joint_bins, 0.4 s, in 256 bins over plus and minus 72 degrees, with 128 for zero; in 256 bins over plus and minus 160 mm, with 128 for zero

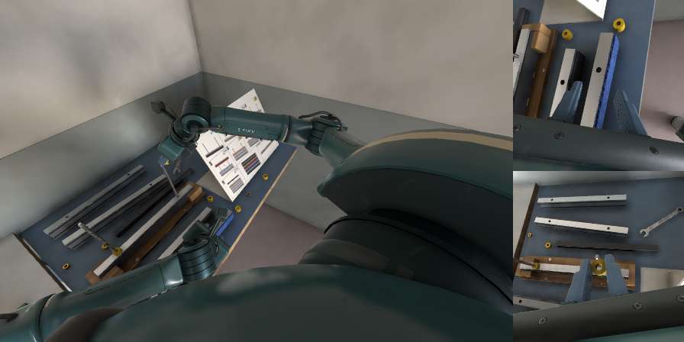R joints 61 43 -61 103 -123 62 21, 572 -124 245, 56 38 -74, 56 -83 0, 20. L joints 60 5 -105 102 -163 71 34, 373 -127 73, 54 -35 -77, -84 -27 -47, 46. Torso joints 435. Base. Camera 90 -54 605, 53 -46 -71, -66 -75 0

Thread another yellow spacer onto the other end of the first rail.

129 122 127 121 126 127 127 32 128 128 128 128 128 128 128 106 128 128 128 128
